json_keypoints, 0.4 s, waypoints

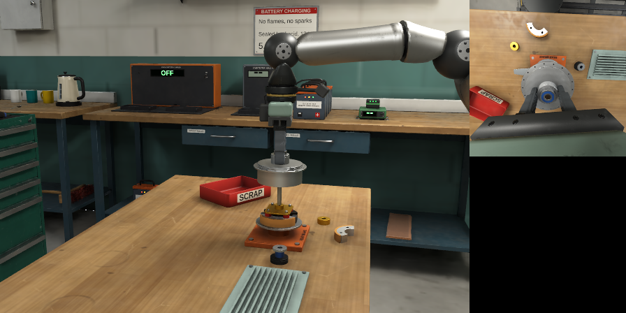R 600 73 189, 0 0 -100, -13 99 0, 39. Camera 418 1104 406, 26 -94 -21, -96 -27 0
{"arm": {"points": [600.0, 72.5, 308.6, 603.6, 43.2, 188.5, 596.1, 102.1, 188.6]}}

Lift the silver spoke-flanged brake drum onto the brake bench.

{"arm": {"points": [616.5, 23.3, 345.3, 619.4, -0.8, 225.3, 613.1, 48.0, 225.4]}}
